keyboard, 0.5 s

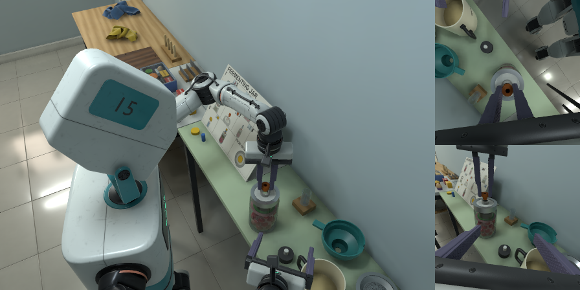R 148 846 469, 31 44 84, 94 0 -34, 128. L 114 824 663, 0 100 0, -100 0 6, 25. Base. Camera 1035, -3 70 72, 100 4 0

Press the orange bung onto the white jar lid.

L> f12 x25
